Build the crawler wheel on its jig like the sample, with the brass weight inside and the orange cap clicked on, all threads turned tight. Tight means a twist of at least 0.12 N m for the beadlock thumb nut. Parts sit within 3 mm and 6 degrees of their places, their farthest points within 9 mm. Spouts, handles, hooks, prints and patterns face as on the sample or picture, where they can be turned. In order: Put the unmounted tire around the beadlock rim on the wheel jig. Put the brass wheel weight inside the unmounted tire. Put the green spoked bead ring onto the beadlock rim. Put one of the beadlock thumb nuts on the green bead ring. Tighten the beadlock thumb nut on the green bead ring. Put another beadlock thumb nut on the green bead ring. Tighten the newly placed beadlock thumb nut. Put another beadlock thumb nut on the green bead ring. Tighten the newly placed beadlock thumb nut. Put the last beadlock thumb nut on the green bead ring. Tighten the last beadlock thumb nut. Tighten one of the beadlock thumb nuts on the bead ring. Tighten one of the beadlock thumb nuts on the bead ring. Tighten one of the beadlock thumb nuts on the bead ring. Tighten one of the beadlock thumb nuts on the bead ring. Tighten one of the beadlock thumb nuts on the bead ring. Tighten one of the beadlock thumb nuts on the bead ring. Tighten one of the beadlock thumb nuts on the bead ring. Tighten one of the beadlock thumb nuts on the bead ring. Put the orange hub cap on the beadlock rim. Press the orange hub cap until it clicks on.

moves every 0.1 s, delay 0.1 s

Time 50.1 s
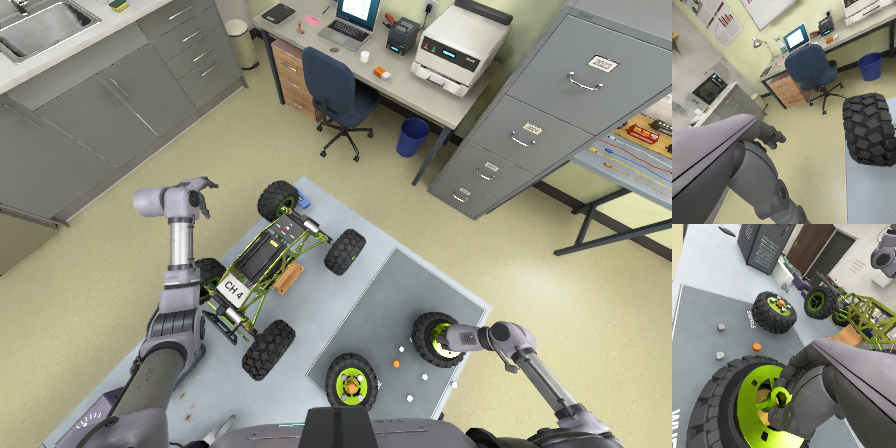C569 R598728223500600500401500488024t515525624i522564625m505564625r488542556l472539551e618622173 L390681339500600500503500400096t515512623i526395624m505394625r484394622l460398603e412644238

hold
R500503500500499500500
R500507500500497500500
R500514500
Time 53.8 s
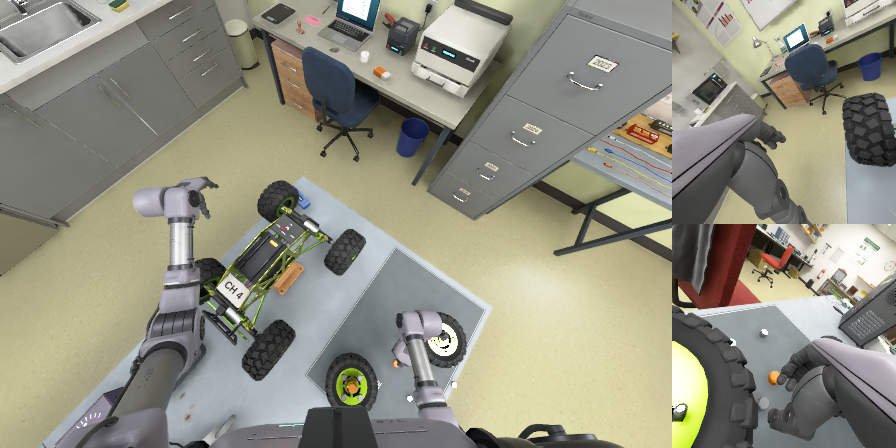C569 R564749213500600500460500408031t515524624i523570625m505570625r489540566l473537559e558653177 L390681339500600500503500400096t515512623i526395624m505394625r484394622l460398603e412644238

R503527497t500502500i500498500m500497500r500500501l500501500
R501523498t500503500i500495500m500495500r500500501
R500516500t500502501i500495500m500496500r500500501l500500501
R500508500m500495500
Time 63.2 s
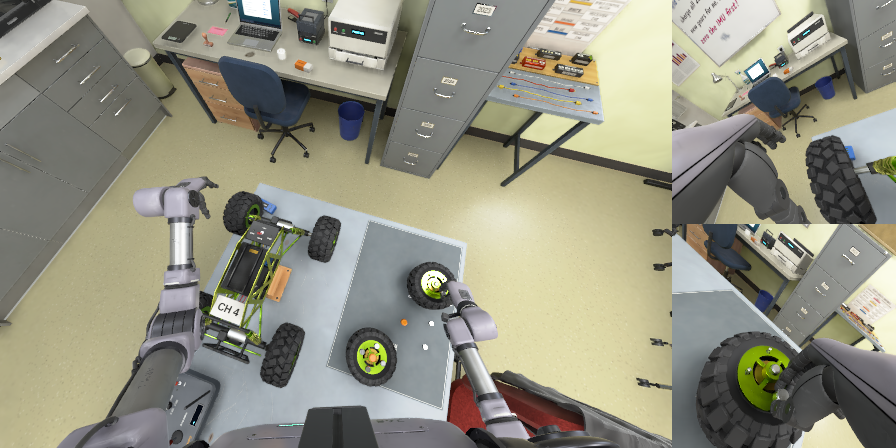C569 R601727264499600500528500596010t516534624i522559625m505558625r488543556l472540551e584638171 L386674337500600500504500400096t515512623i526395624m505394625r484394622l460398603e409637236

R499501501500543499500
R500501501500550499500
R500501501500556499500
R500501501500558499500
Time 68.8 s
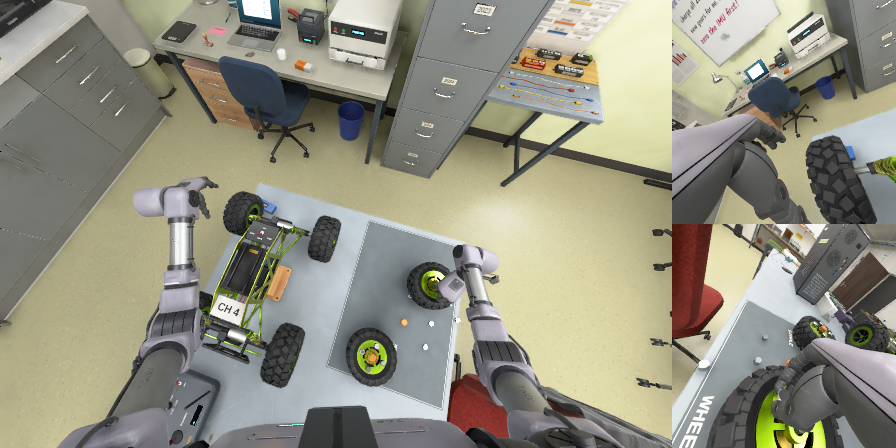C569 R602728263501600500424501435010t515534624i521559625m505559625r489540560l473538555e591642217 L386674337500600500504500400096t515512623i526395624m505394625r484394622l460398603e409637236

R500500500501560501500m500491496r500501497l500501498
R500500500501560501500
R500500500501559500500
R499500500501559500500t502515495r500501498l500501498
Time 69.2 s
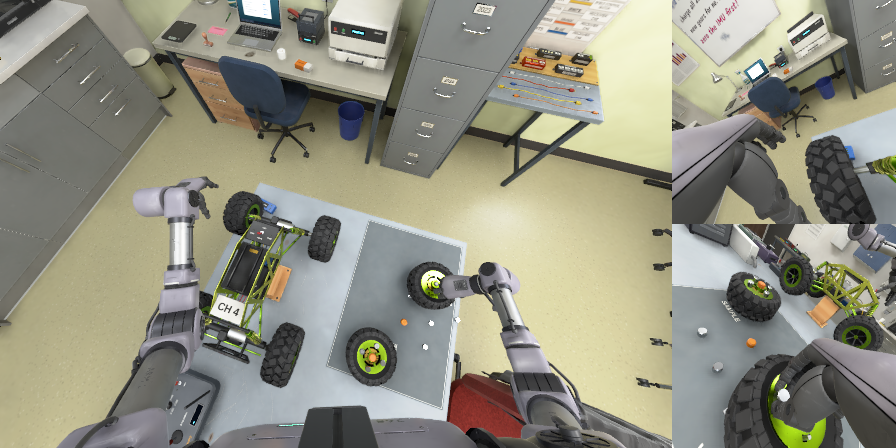C569 R608726263501600499401501512011t515533624i522559625m505559625r488541557l473539553e610633200 L393672337500600500504500400096t515512623i526395624m505394625r484394622l460398603e415635236

R499500500501560500500
R500501500501559500500
R500501500501555500500r500501499l500501499
R500500500502549500500
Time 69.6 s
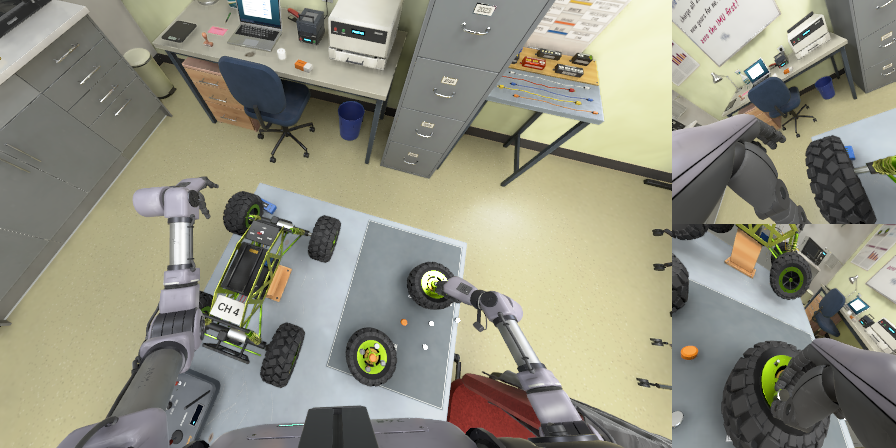C569 R601728263500600498441501581010t515533624i522559625m505559625r488542556l472540552e605631182 L386674337500600500504500400096t515512623i526395624m505394625r484394622l460398603e409637236

R500500500501543499500
R500500500501542499500
R500500500501540499500
R500500500501539499500
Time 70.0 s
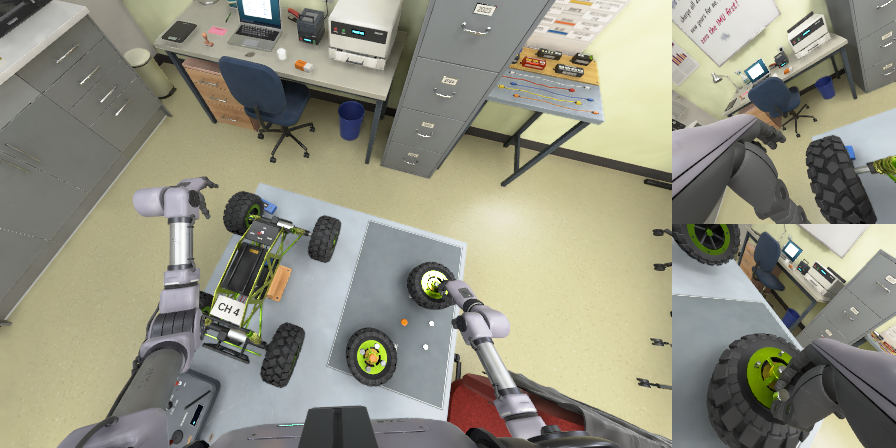C569 R601728263499600499496501600011t515533624i522559625m505559625r488543555l472540551e592635173 L386674337500600500504500400096t515512623i526395624m505394625r484394622l460398603e409637236

R499500501500540498500
R499500501500540498500
R500500501500542498500
R500500501501547499500
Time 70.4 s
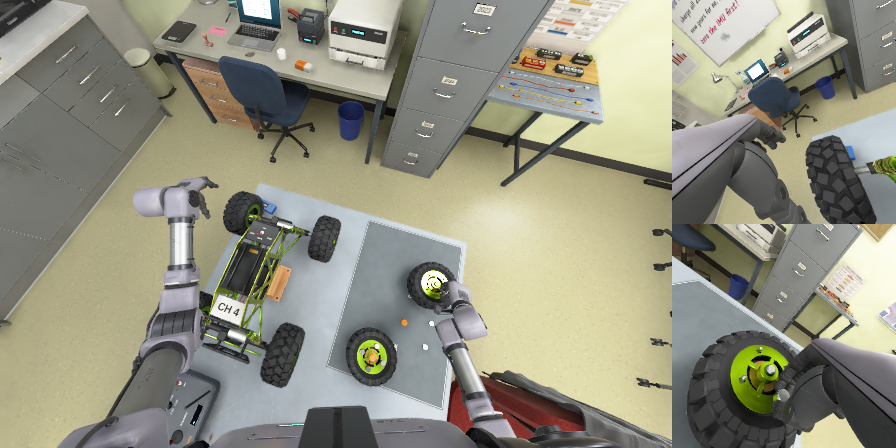C569 R601728264499600499550501587010t515533624i522559625m505559625r488543555l472540551e579641172 L386674337500600500504500400096t515512623i526395624m505394625r484394622l460398603e409637236

R500500501500555499500
R501500501500559499500
R501500501500559499500
R501500500500558499500
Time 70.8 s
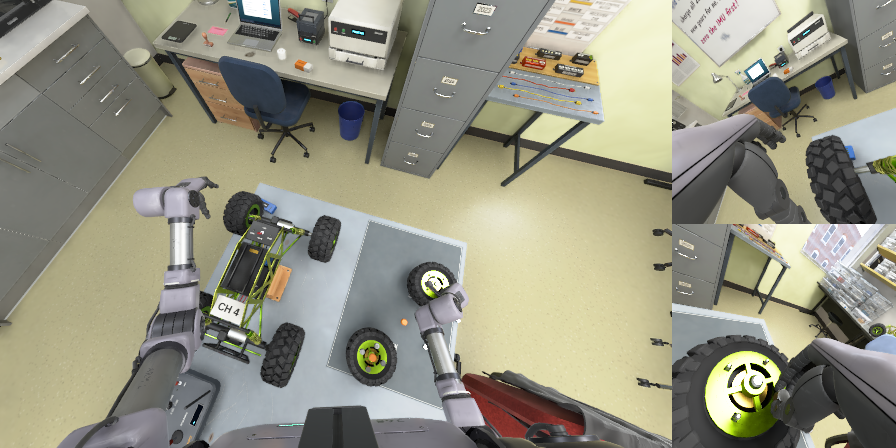C569 R601728264500600501597500525010t515533624i521559625m505559625r488543555l472540551e566648183 L386674337500600500504500400096t515512623i526395624m505394625r484394622l460398603e409637236

R501500500499560500500
R501500500499559500500
R501500500499559500500
R501500500499560500500
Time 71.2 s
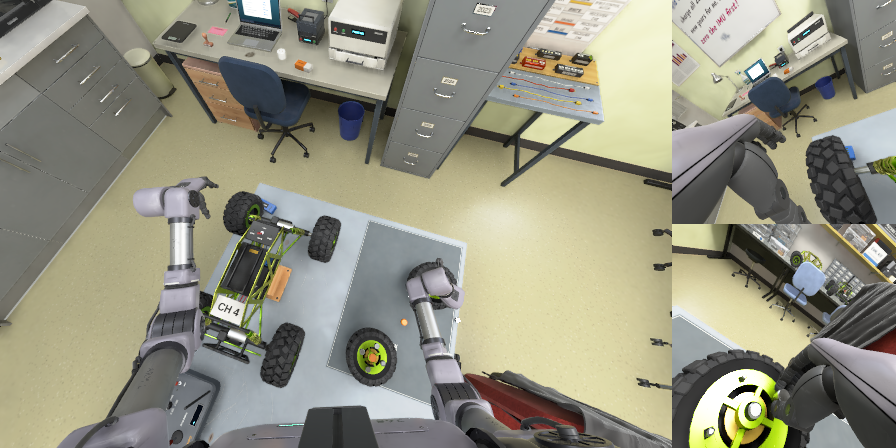C569 R602728264500600501584500445010t515533624i521559625m505559625r488543555l472540551e564651202 L386674337500600500504500400096t515512623i526395624m505394625r484394622l460398603e409637236

R501500500499556501500t502512496i500495498m500494497
R500500500499544501500t501504499i500498500m500498499
R500500500499528501500t500499500i500501500m500501500
R500499500499506501500
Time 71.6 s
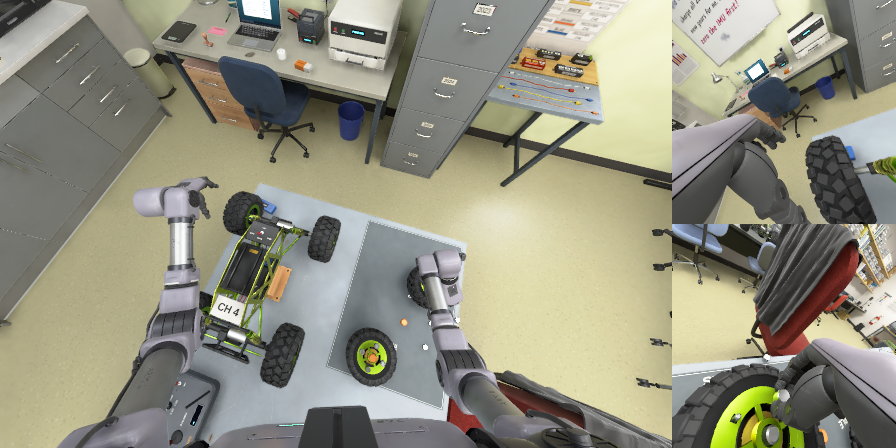C569 R608726263501600501539500408012t515533624i522559625m505560625r488543555l472540551e574648214 L393672337500600500504500400096t515512623i526395624m505394625r484394622l460398603e415635236

R500499500499487501500t500501500m500499500
R499499500500466501500t500501500m500499500
R499499500500450500500t500499500i500502500m500502500
R499499500500442500500t500494500i501506500m500506499r500499502l500499501
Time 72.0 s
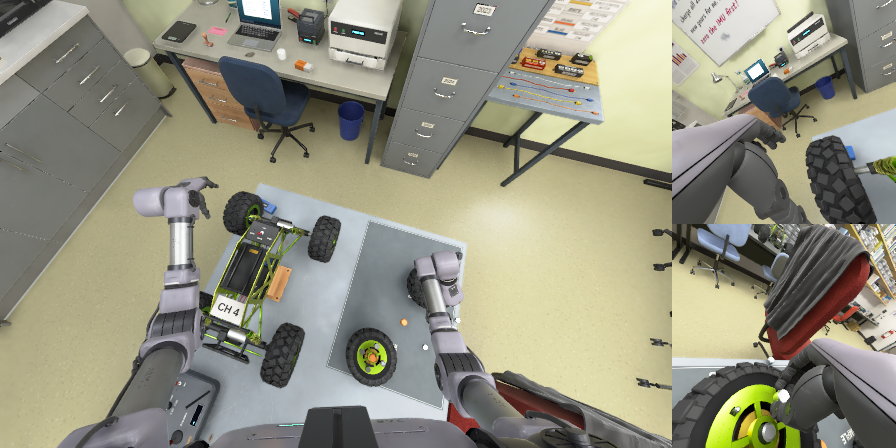C569 R602727264500600500569500428014t515531624i522561625m505561626r488543555l472540551e565651208 L386674337500600500504500400096t515512623i526395624m505394625r484394622l460398603e409637236

R498498500500441500500t500493499m500507499r500499505l500499504
R499498500501441500500t500496500m500505500r500497506l501497506
R499499499501439499500t500499500r500498506l501498506
R500499499501440499500r500499506
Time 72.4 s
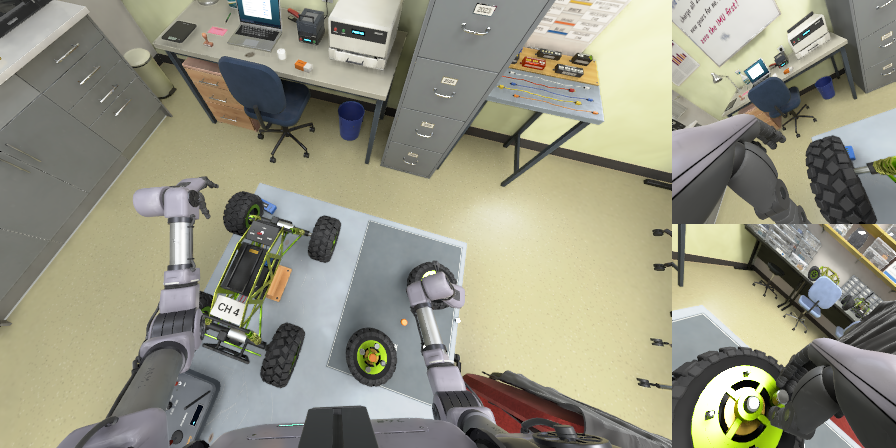C569 R601727264499600499600501491026t515526624i522566625m505567625r489540561l473538556e563650193 L386674337500600500504500400096t515512623i526395624m505394625r484394622l460398603e409637236

R500499499501440500500t500501500m500499500l500500502
R500499499501441501500
R499499499501442501500r500500501l500500501
R500499499501446500500
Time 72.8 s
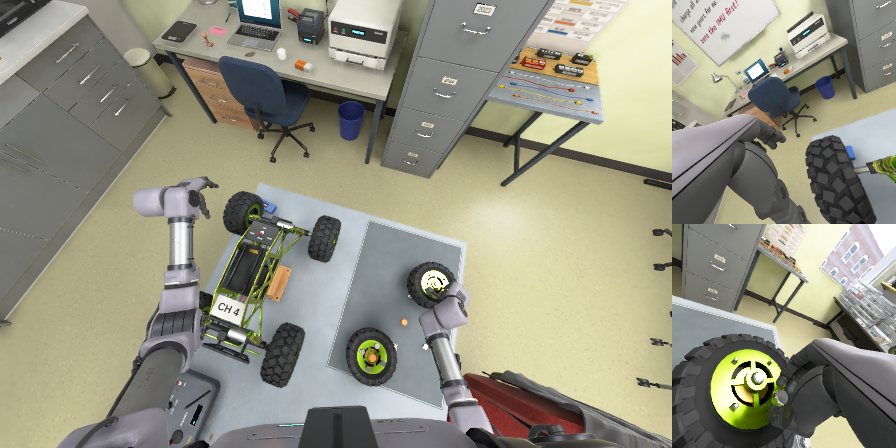C569 R601727264500600499566501575025t515527624i522567625m505567625r489540565l473538559e575642173 L386674337500600500504500400096t515512623i526395624m505394625r484394622l460398603e409637236

R500499500501453500500
R500499500501457501500
R501499500500459501500
R501500500500460501500
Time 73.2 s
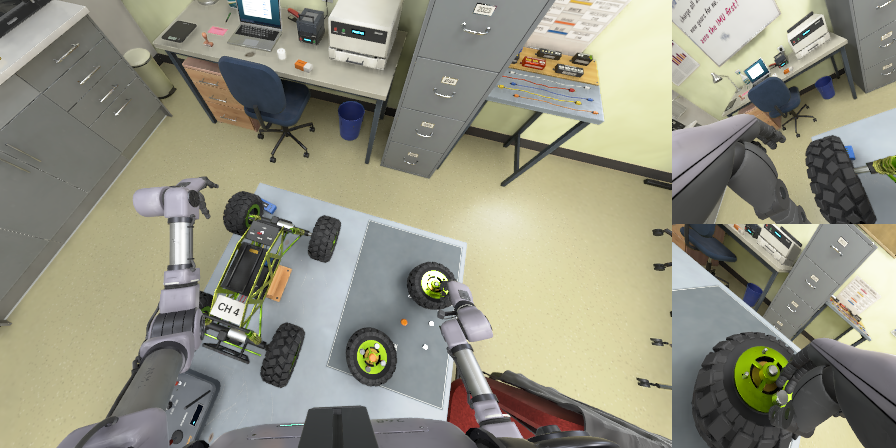C569 R601727263501600499510500600025t515527624i522567625m505567625r489540566l473538559e588637171 L386674337500600500504500400096t515512623i526395624m505394625r484394622l460398603e409637236

R501500500500460501500
R500499499500459501500
R500498500500458501500
R500499500499454501500
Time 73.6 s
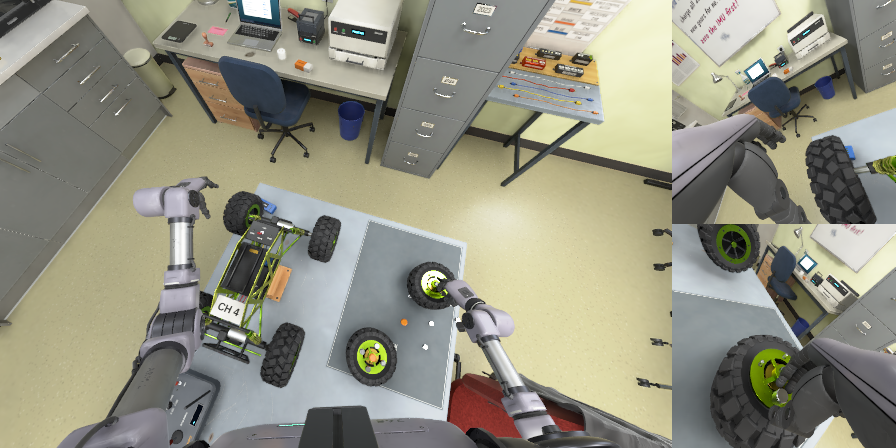C569 R601727263501600500455501589024t515527624i522567625m505567625r489540566l473538559e602631178 L386674337500600500504500400096t515512623i526395624m505394625r484394622l460398603e409637236

R500499500499448501500
R500498501500443501500
R500499501500441502500
R500499501499440501500m500501500
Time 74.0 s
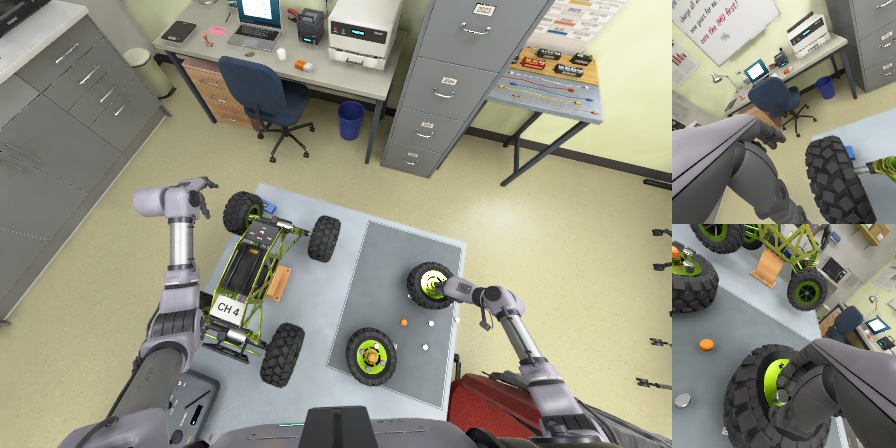C569 R607725262501600501406501534024t515527624i522567625m505566625r489540566l473538559e613630193 L393672337500600500504500400096t515512623i526395624m505394625r484394622l460398603e415635236

R501500501499440501500
R500501500498441500500
R500501500498440500500
R500501501498440500500t500502500i500498500m500497500
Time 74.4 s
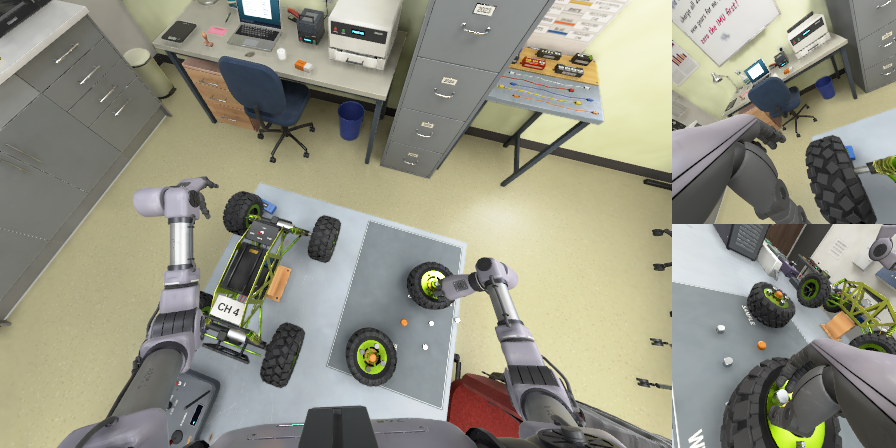C569 R602727263500600501412501453025t515527624i522567625m505567625r489540566l473538559e596640213 L386674337500600500504500400096t515512623i526395624m505394625r484394622l460398603e409637236

R500501501499440500500t500504500i500496500m500495500
R499501501499448499500
R499501500499461499500t500504500i500496500m500495500
R500500500498477499500t500503500i500496500m500495500
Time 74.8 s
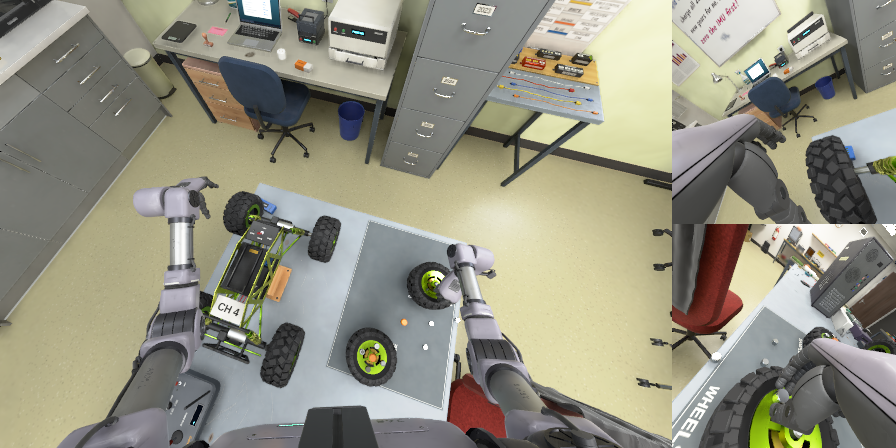C569 R601728264499600501464500407016t515531624i522563625m505562625r489540566l473538559e582645221 L386674337500600500504500400096t515512623i526395624m505394625r484394622l460398603e409637236

R501500500499489499500t500503500i500496500m500495500
R500500500t500499500i500496500m500499500
R500500500500500499500t500501500i500499500m500498499
Rt500509498i500498499m500496498r500500499l500500499
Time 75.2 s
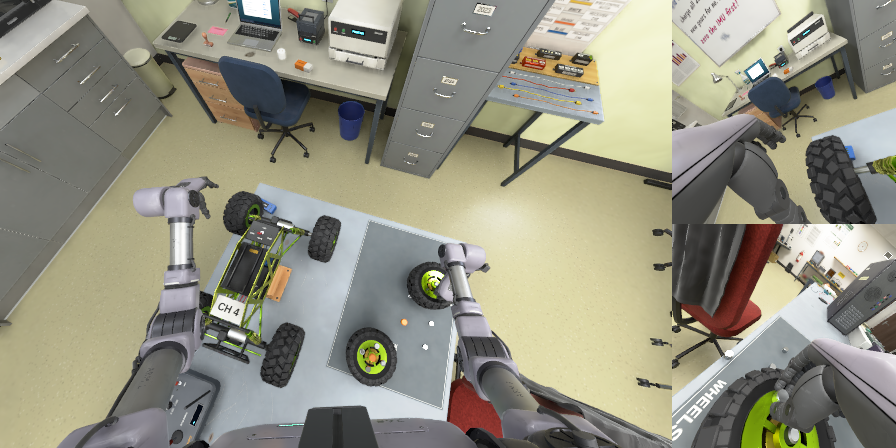C569 R602728264500600500473500404014t515531624i522559625m505560626r489540566l473538559e580646222 L386674337500600500504500400096t515512623i526395624m505394625r484394622l460398603e409637236

R500500501500504500500t501516495i500495498m500493497r500500497l500500497
R501500500500512500500t501517494i499493497m500492496
R501500499500525500500t501514496m500492497r500500497
R500500499500541500500t501510497i500494498m500493497r500500497l500500498
